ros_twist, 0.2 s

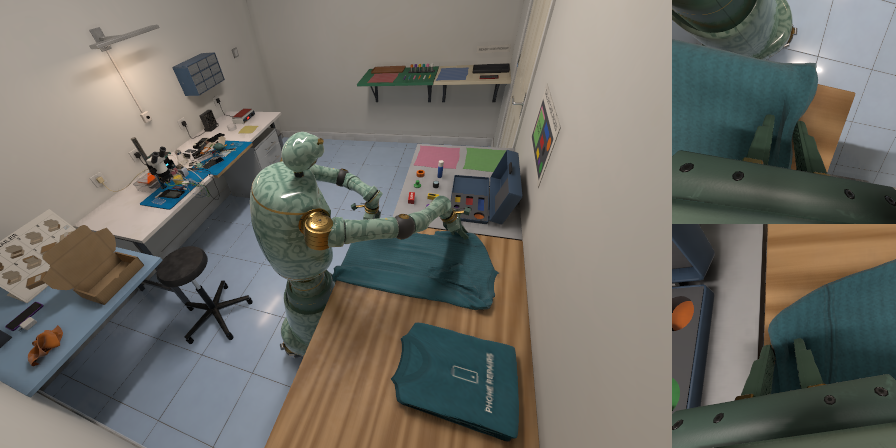R 742 -222 819, 51 -29 -81, -49 -87 1, 26. L 372 26 815, -11 8 -99, 65 76 -1, 24. Base. Camera -21 -1035 1884, 16 73 -67, 93 -33 -14

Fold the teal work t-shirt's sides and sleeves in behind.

right_twist: {linear: {x: -0.006, y: -0.010, z: -0.004}, angular: {x: 0.00, y: 0.00, z: 0.00}}
right_gripper: {position: 0.020}
left_twist: {linear: {x: -0.003, y: -0.010, z: 0.000}, angular: {x: 0.00, y: 0.00, z: -0.02}}
left_gripper: {position: 0.018}
cmd_vel: {linear: {x: 0.000, y: 0.000}, angular: {z: 0.00}}
